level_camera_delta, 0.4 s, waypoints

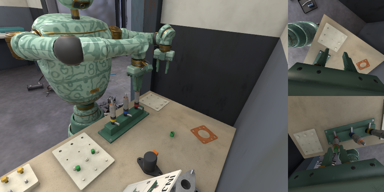R -15 347 653, 0 100 0, -64 0 -77, 23. L 128 311 814, 0 100 0, 93 0 -36, 45. Base. Camera 543, 3 52 85, 100 -6 0

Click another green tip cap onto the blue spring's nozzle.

R496476493500498500500 L500500500 B500500500
